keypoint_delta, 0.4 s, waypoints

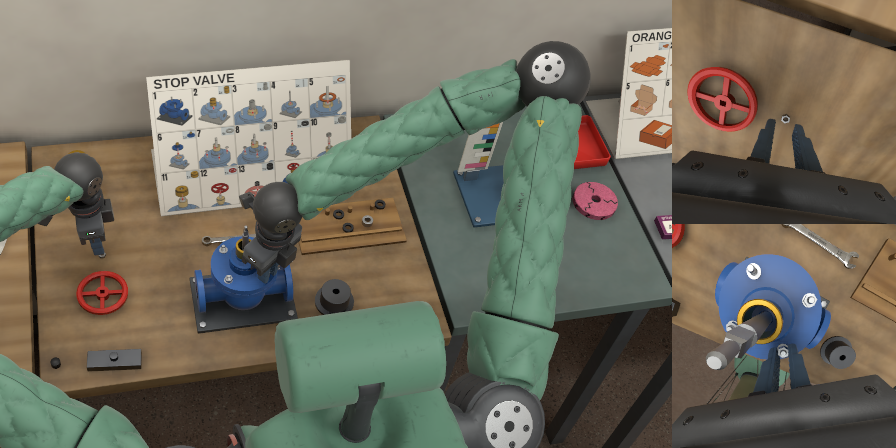R 15 1511 1046, -5 100 4, 63 0 78, 13. L -327 1605 1161, 7 100 2, -24 0 97, 25. Base. Camera 2437, 8 79 61, 100 -10 0

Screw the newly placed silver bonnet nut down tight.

R492499497505501531518500483 L500500500 B500500500
